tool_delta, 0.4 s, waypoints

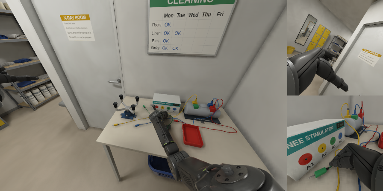R 157 592 615, -10 70 70, 99 0 14, 0, tips 16 35 106, 14 43 105, 5 37 63, -8 34 55, -18 33 50. L -401 110 292, 2 18 98, 97 23 -6, 81, tips 13 10 103, 18 -89 104, 3 -89 105, -11 -90 102, -24 -88 86. Base. Head -28 33. Camera 604, 0 55 84, 100 0 0

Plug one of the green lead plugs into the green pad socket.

R487498481508498491500t498513496i502488495m500500497r500500498l501500498 L500500500 B500500500 E501501
